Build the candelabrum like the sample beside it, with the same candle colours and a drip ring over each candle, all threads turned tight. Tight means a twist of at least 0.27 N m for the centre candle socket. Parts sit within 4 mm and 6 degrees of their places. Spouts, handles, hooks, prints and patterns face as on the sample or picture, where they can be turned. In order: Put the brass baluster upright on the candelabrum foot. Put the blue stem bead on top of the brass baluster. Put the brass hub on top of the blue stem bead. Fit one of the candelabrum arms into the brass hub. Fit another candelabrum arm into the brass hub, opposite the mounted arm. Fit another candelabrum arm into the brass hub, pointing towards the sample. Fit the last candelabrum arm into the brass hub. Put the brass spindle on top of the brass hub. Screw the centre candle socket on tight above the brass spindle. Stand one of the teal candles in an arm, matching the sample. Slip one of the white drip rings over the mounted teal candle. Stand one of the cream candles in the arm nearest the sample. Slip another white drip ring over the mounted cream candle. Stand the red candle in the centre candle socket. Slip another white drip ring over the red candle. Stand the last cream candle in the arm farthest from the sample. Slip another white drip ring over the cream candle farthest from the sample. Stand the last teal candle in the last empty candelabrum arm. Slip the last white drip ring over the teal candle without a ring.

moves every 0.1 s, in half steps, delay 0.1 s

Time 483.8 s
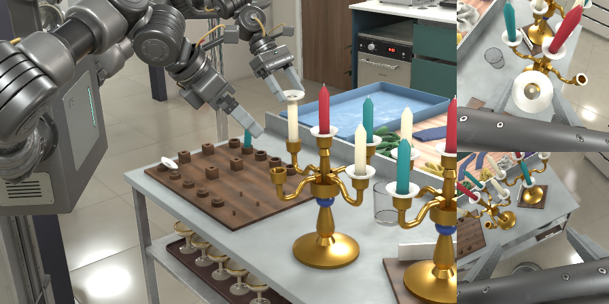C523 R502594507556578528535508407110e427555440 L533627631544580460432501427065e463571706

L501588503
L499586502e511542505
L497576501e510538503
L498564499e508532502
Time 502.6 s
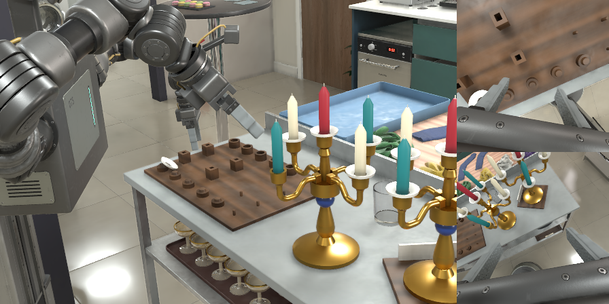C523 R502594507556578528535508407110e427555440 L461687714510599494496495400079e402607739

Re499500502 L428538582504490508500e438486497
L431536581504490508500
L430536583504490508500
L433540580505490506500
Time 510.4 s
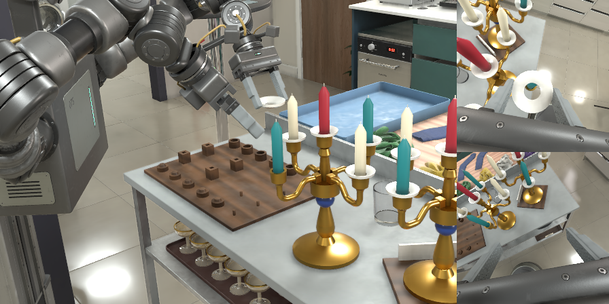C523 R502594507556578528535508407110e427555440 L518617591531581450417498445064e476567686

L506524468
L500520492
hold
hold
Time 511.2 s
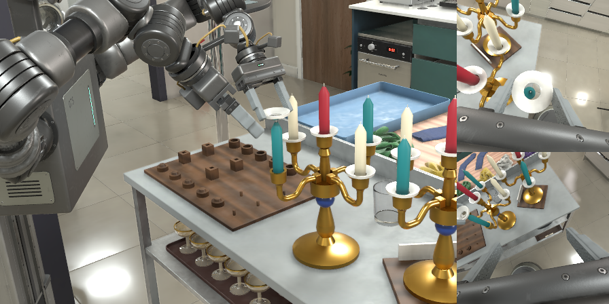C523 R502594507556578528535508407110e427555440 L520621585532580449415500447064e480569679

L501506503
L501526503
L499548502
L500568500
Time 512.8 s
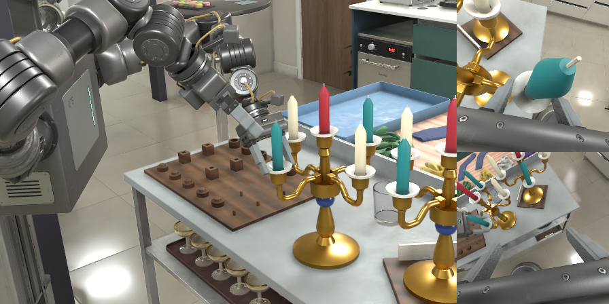C523 R502594507556578528535508407110e427554440 L520655585532580449415500447064e486591680

hold
L500500500
hold
hold
L493498510
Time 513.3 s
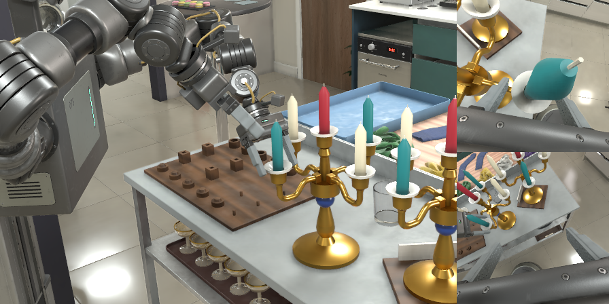C523 R502594507556578528535508407110e427555440 L520655585531580450415500447080e486589680

L481500528
L471496547
L463490564
L461468563
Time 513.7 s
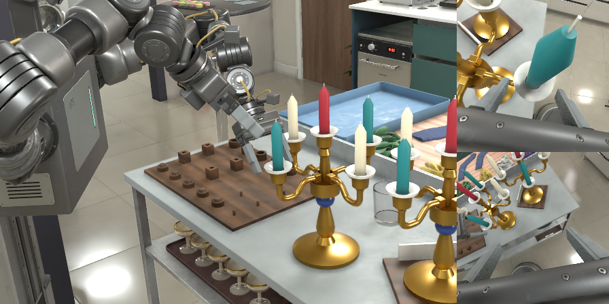C523 R502594506556578528535508407110e427555440 L517655590531580450415500447080e483590685

L466440554
L476418537
L485408521
L491418508499500502530
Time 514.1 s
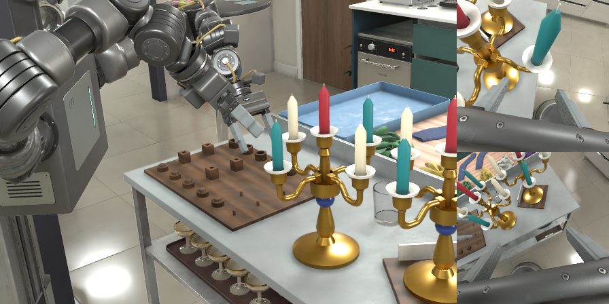C523 R502594507556578528535508407110e427555440 L510644602532580449415500447080e476583696

L497438503
L499460504
hold
hold
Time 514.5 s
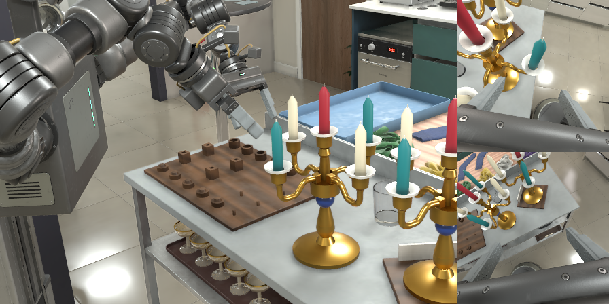C523 R502594506556578528535508407110e427555440 L508630603531580449415500447100e472575698

hold
L501500498
hold
hold
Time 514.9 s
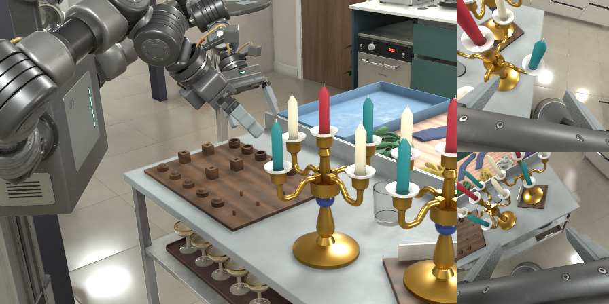C523 R502594507556578528535508407110e427555440 L509630603531580449415500447110e472575698

hold
hold
hold
hold
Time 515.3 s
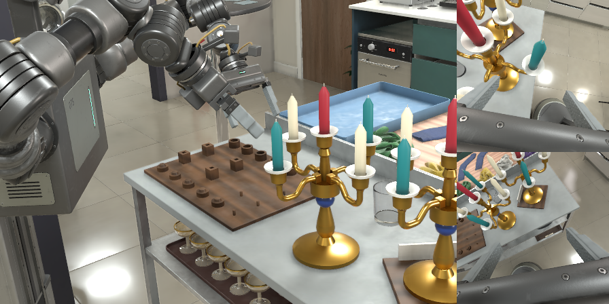C523 R502594507556578528535508407110e427555440 L509630603531580449415500447110e472575698

hold
hold
hold
hold
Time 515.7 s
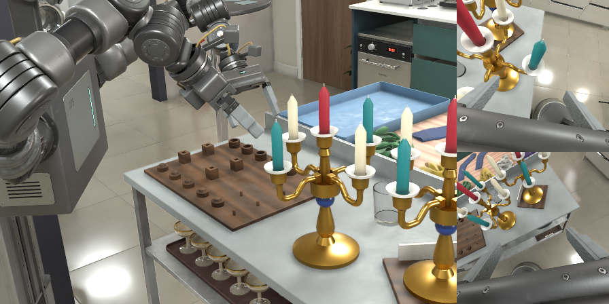C523 R502594507556578528535508407110e427555440 L509630603531580449415500447110e472575698

done
